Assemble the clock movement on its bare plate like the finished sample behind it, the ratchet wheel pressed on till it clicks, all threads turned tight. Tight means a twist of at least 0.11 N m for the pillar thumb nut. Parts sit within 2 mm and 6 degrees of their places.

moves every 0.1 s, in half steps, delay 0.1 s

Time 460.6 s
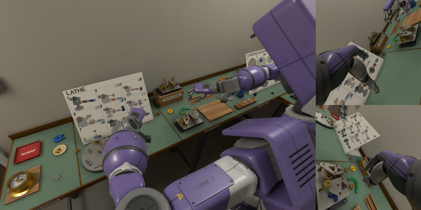C541 R555640423475593527411467530021t515529625i524565626m506565625r490540566e662591424 L481635370489593536477532408096t515512623i524395624m506394625r490460566e500579264

B500523500
B500525500
B500527500
B501529500
B501530500
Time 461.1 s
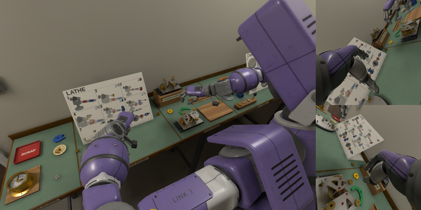C541 R543640417475593527411467530021t515529625i524565626m506565625r490540566e651591418 L469635364489593536477532408096t515512623i524395624m506394625r490460566e488579258

B501533499
B501534499
B501535500
B500536500
B500537500
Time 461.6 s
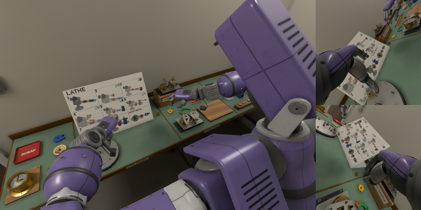C541 R527640409475593527411467530021t515529625i524565626m506565625r490540566e635591410 L453635356489593535476532408096t515512623i524395624m506394625r490460566e472579250

B501537500
B501538500
B501540500
B501540500
B501540500
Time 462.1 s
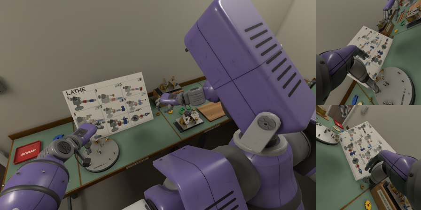C541 R508640400475593527411467530021t515529625i524565626m506565625r490540566e616591400 L434635347489593536476532408096t515512623i524395624m506394625r490460566e454579241

B501541500
B501540500
B501541500
B500540499
B500539499
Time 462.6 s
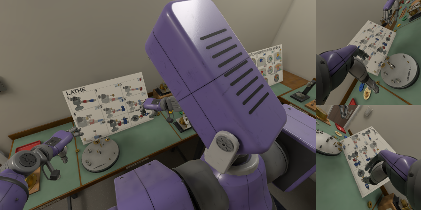C541 R489640390475593527411467530021t515529625i524565626m506565625r490540566e597591391 L414635337489593536476532408096t515512623i524395624m506394625r490460566e434579231

B501539500
B501538500
B501537500
B501536500
B501534500
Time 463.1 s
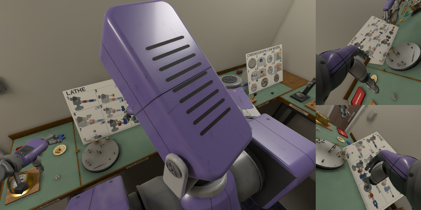C541 R470640381475593527411467531021t515529625i524565626m506565625r490540566e578591381 L396635328489593536476532408096t515512623i524395624m506394625r490460566e415579222

B500533500
B500532500
B501531500
B501528500
B501527500
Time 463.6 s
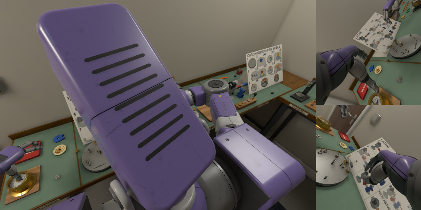C541 R455640373475593528411467531021t515529625i524565626m506565625r490540566e562591373 L380635320489593536476532408096t515512623i524395624m506394625r490460566e400579214

B500525500
B500523500
B500520500
B501518500
B501516500
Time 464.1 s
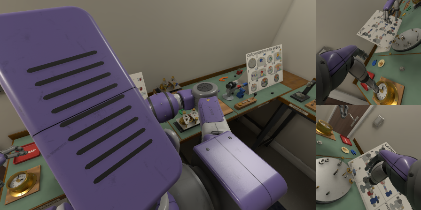C541 R444640367475593527411467531021t515529625i524565626m506565625r490540566e551591367 L369635315489593536476532408096t515512623i524395624m506394625r490460566e388579208

B500514500
B500511500
B500509500
B500506499
B500504499
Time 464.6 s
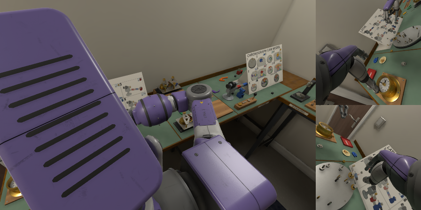C541 R438640365475593527411467531021t515529625i524565626m506565625r490540566e544591364 L364635312489593536476532408096t515512623i524395624m506394625r490460566e382579205

hold
hold
hold
hold
Li498500500m500508500
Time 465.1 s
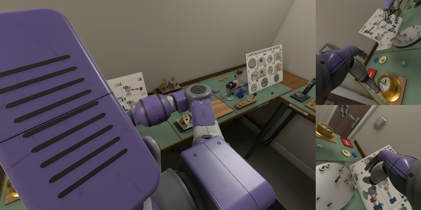C541 R438640364475593527411467531021t515529625i524565626m506565625r490540566e544591364 L363635312489593536476532408096t515512623i524395624m506394625r490460566e381579205

Li495500500m499530494
Li493500500m499553474
Li493500499m500552453
Lm501531456
Lm501510475
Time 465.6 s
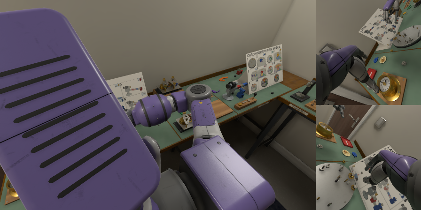C541 R438640364475593527411467531021t515529625i524565626m506565625r490540566e544591364 L363635312489593536476532408073t515512623i516397625m505452591r490460566e381579205

Lm501501492
Lm500501498
R494502499498504498500t500498500i500502500m501502500 Lt500497501i500503500
R469506495489516495500t500497500i500503500 Lt500492501i500508500
R443510489483530492500m500502500 Lt500489501i500510500
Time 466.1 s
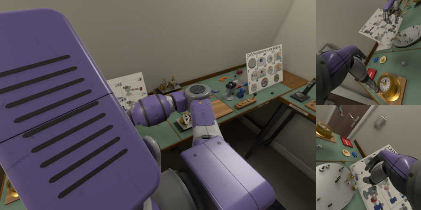C541 R437640364477594527411468534023t515528625i524566626m506566625r490540566e543591364 L363635312489593536476532408067t515511623i515402626m506457575r490460566e381579205

R428514484479538490500m500501500 Lt500488500
R424516483477542488500e380504487 Lt500488500i500508499
R424516483475542488500e381502477 Lt500488500i500511500
R424516483477540490500e387504468 Lt500486500i500512500
R430522486477538490500 Lt500488500i500512500
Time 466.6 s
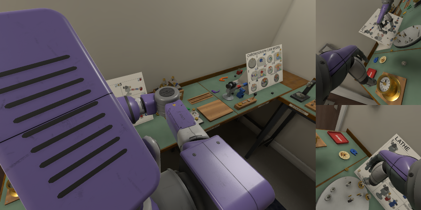C541 R418645360494599511428488568027t515526625i524568626m506568626r490540566e514592361 L363635312489593535476532408040t515492624i515417625m506457575r490460566e381579205

R437530490481534492500 Lt500489500i500512500
R447544495489520495500 Lt500491500i500512500
R460554500 Lt500491500i500505500
R470552505 Lt500495500i500502500
R480542504 Lt500498499i500506499m500500499
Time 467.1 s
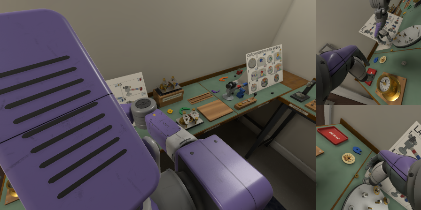C541 R404656357501600499442501582027t515526625i524568626m506568626r490540566e493598351 L363635312489593535476532408017t515477624i515432626m506457574r490460566e381579205

R490522501 Lt500499500i500503500m500499500
hold
Lt500494499i500504499m500500499r500500499
Lt500499500i499500500m500501500r500499500
Lt500498500i500502500m500501500
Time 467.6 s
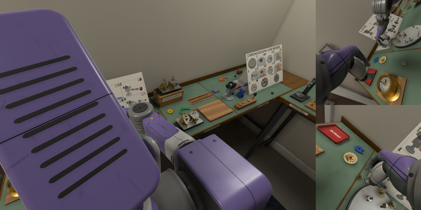C541 R402660357500600500442500582027t515526625i524568626m506568626r490540566e491601349 L363635312489593536476532408011t515473624i515436625m506456574r490460565e381579205

Lt500495499i501505499m500500499r500500499
Lt500499500i500501500m500499500r500501500
Li500497500
R498506500 Li499495501m500500501r500500501
R494524497
R491540495e493536485
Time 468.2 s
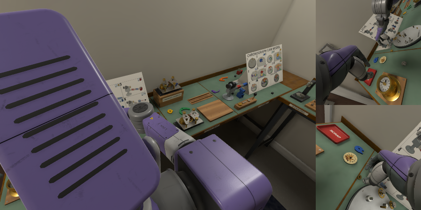C541 R401660358500600500442500582027t515526625i524568626m506568626r490540566e490601349 L363635312489593536476532408010t515471624i515435625m506456574r490460566e381579205

R493542495e496546482
R496538496
R498532498
R500530500
hold
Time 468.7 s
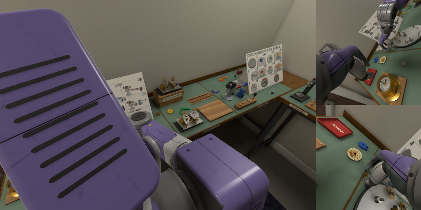C541 R400670356500600500442500581027t515526625i524568626m506568626r490540566e489610345 L363635312489593536476532408011t515472624i515434626m506457574r490460566e381579205

hold
R500502500t500502500i500498500m500499500
Rt500507500i500494500m500494500
hold
Rt500507500i500494500m500494500
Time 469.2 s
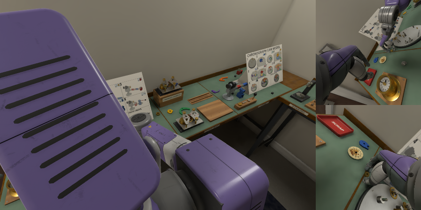C541 R400672356500600500442500581022t515528625i524564626m506565626r490540566e489611344 L363635312489593536476532408011t515472624i515434626m506457574r490460566e381579205

Rt500508499i500494499m500494499
Rt500508499i500494500m500494500
Rt500508499i500494500m500495500
Rt500505498i499499499m500499499
Rt501509497i499498498m500498498r500500498
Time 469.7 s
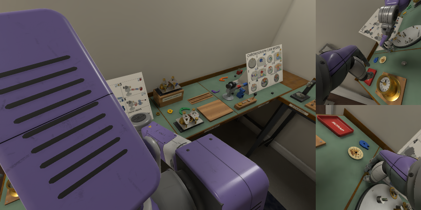C541 R400672356500600500442500581011t515532626i524558626m507558626r490540566e489611344 L363635312489593536476532408011t515472624i515434626m506457574r490460566e381579205

Rt501512496i499497498m499496497r500500497
hold
Rt501510497r500500497
Rr500500497
hold
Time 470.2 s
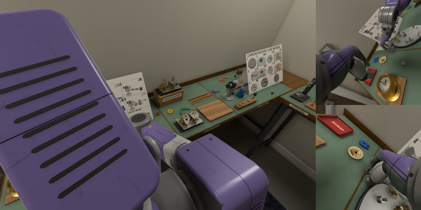C541 R400672356500600500442500582010t515534625i524559625m506559625r490540562e489611344 L363635312489593536476532408011t515472624i515434626m506457574r490460566e381579205

Ri499495498r500500497
hold
R500486500r500501497
R500464500
R502444500
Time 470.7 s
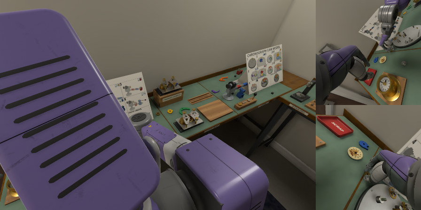C541 R400670356500600500442500582010t515534624i524558625m506559625r490541558e489611345 L363635312489593536476532408011t515472624i515434626m506457574r490460566e381579205

R508436499t500509498r500501498
R524438500504496502500e527466530 L513506507494498497500
R546440500511490505500 L534516517483492493500
R568446500513488507500r499501499 L551524525475490490500
R582448498515486509500 L555524529473486488500
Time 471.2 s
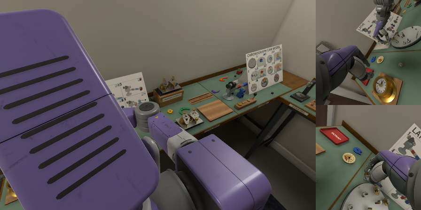C541 R407654356497600505438494579010t515534625i524558625m506559625r490542556e496603352 L368637314491596528480525405011t515472624i515434626m506457574r490460566e380581207

R589452502517484508500 L553528531473484488500
R591460506517482508500e604478537 L551528529473484490500
R587470512519480510500e607480528 L547534526475488492500
R586480520521480510500e612490518 L540544522481490494500
R574490519517482508500e601498509 L534556517489494495500
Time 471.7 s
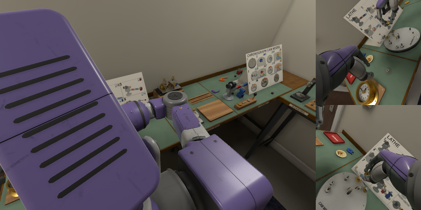C541 R430642359485597521428475565010t515534625i524558625m506559625r489543555e522598362 L382646321498600503494503400011t515472624i515434626m506457574r490460566e375596220

R553492513513486507500e576498501 L525560512
R533496507508492503500 L517560507
L511548505500500500500
L508534503
hold
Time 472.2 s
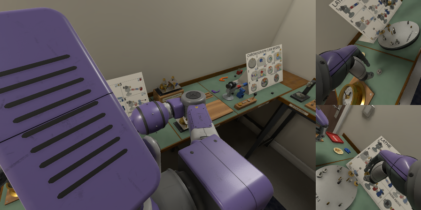C541 R440641362479594528424467556010t515534625i524558625m506559625r489543555e540598363 L388660323500600500496500400011t515472624i515434626m506457574r490460566e375605225

hold
hold
hold
L508520499
L514536499
L512538499
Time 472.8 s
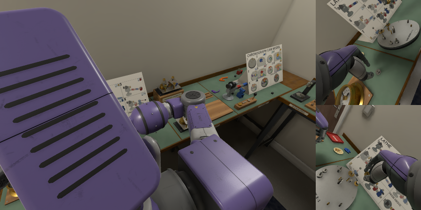C541 R440641362479594528424467556010t515534625i524558625m506559625r489543555e540598363 L388663323500600500496500400011t515472624i515434626m506457574r490460566e376606226

L506532499
L502530500
L502526500
L502514500
hold
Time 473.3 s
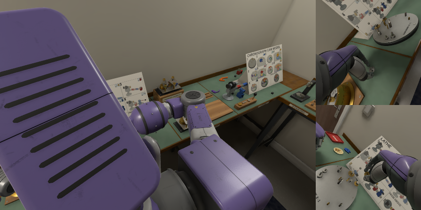C541 R440641362479594528424467556010t515534625i524558625m506559625r489543555e539598363 L390671323500600500496500400011t515472624i515434626m506457574r490460566e377610226

L500502500
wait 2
L500500500t500496500i501505500
L498498500
Li501506500
Lt500497501i500506500
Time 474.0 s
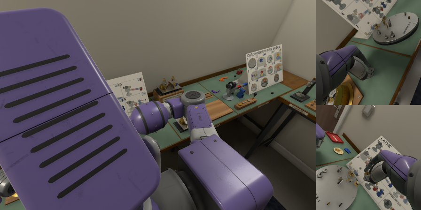C541 R440641362479594527424467556010t515534625i524558625m506559625r489543555e539598363 L390672323500600500496500400006t515468624i516439626m506457574r490460566e377610227

Lt500497501i500505500
Lt499496500i500506500
Lt500498499i501504499
Lt500494498i501507498m500500499r500500499
Lt501491497i502509496m500500497r500500497
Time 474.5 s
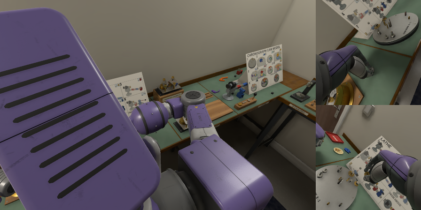C541 R440641362479594528424467556010t515534625i524558625m506559625r489543555e539598363 L390672323500600500496500400003t515468625i516443626m506457574r490460566e377610227

Li501508497
Lm500500497r500500497
L502502502m500500497r500500497
L502504502m500500497
Lm500500497r500500497
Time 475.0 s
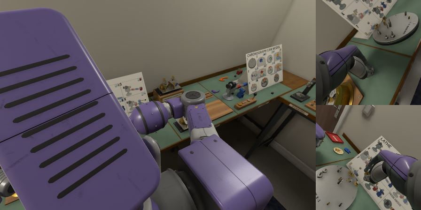C541 R440641362479594528424467556010t515534625i524558625m506559625r489543555e539598363 L390672323500600500496500400002t515467624i516443626m506456570r490460562e377610227

hold
R500500500 Lm500500497r500499498
Rt499510497i498495499m501496498
hold
Lm500499498r500499499
R502500502 L500502500
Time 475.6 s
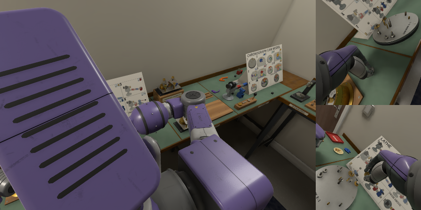C541 R440641362479594528424467556010t513534625i523558625m507560625r489543555e539598363 L390672323500600500496500400002t515467624i516443626m506456566r490459559e377611227

R519502508500498502500 L500494500
R536504517500496504500t502509497 L500484500
R552506523503494506500 L500474500
R562506524503492508500e587496482 L500468500
R569510528503492508500e594492475 L500454500
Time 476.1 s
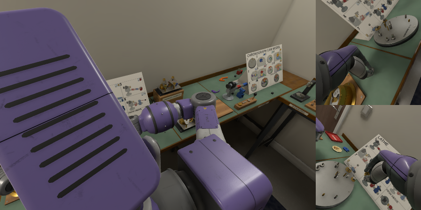C541 R449642366475593528424464553010t514534624i523558626m507559625r489543555e549598362 L390668323500600500496500400002t515467624i516443626m506455564r490458558e376609226

R567508530503494506500 L502442500
R567508528501494506500 L509436505
R567508528501492506500 L519434512
R565508528503492506500 L543448526500496500500e495506537
R559508525503494506500 L564468538500494500500
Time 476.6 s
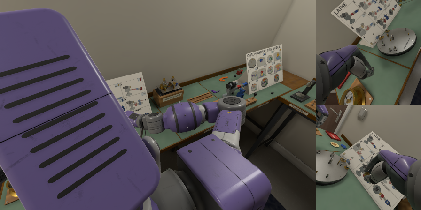C541 R466644373468591528422458547010t514534624i523558626m507559625r489543555e573596353 L393652325500600500496500400002t515467624i516443626m506455564r490458558e375605227

R546506522501496506500 L572482546500494500500
R534504517500496504500 L575488547500494500500
R519502508 L570490544500494500500
L562492539500494500500
L549494532500496500500
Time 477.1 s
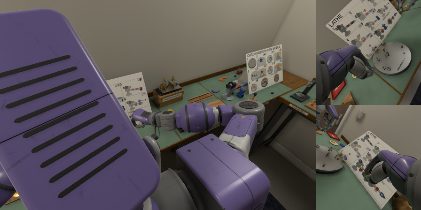C541 R476645378464589527422455544010t514534624i523558626m507559625r489543555e585595346 L412648337500600500502500400002t515467624i516443626m506455564r490458558e377615246

L534496523500498500500
L517498510500498500500
hold
L500500500
Rt502509498m499495498 Lt502491498
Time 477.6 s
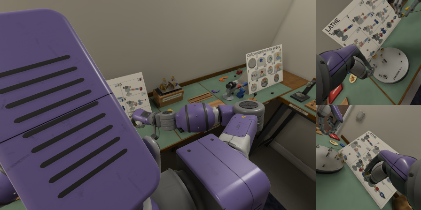C541 R476645377464589527422455544010t514534624i523558626m507559625r489543555e585595346 L418647341500600500504500400002t515467624i516443626m506455564r490458558e380618255

hold
B500499500
B500496500
B500493500
L502500500 B500491500
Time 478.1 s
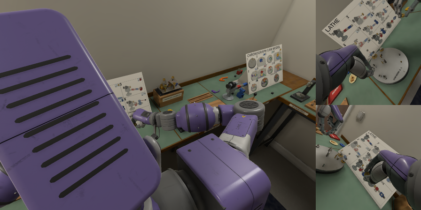C541 R476645378464589527422455544010t515533625i523558626m506559625r489543555e585595346 L419647341500600500504500400002t516467625i516443626m506455564r490458558e380618256

B499488500
B499485500
B500482500
B500480500
B499478499
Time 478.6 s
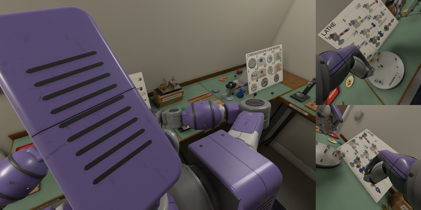C541 R483645381464589527422455544010t515533625i523558626m506559625r489543555e592595349 L426647345500600500504500400002t516467625i516443626m506455564r490458558e386618258

B499476499
B499473500
B499472500
B499469500
B499468500
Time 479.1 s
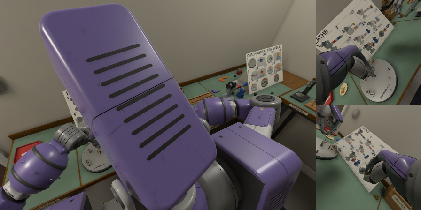C541 R496645387464589527423455544010t515533625i523558626m506559625r489543555e604595355 L439647351500600500504500400002t516467625i516443626m506455564r490458558e399618265

B499466500
B499465499
B499463499
B499462500
B499462500
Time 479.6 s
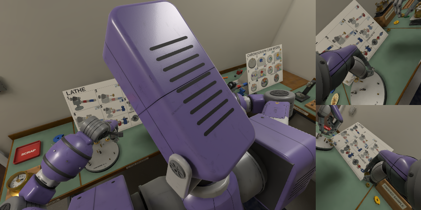C541 R514645396464589527423455544010t515533625i523558626m506559625r489543555e621595363 L456647359500600500504500400002t516467625i516443626m506455564r490458558e416618273

B499462500
B499461499
Lt499491498 B499460499
B499460500
B499460500
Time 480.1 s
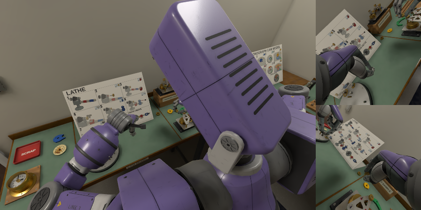C541 R533645405464589527423455545010t515533625i523558626m506559625r489543555e640595372 L476647369500600500504500400002t515467625i516443626m506455564r490458558e435618282

B499460500
B499461499
Lt502491497 B499462500
Rt500509497m500497499 B499463500
B499463500
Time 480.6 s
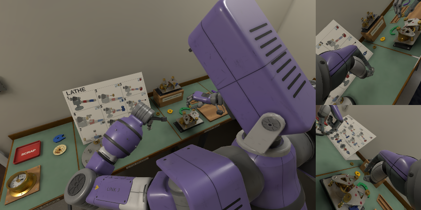C541 R553645414464589527423455545010t515533625i523558626m506559625r489543555e660595381 L495647378500600500504500400002t515466625i516443626m506455564r490458558e454618292

B499464499
B499466499
B499468500
B499469500
B499471500
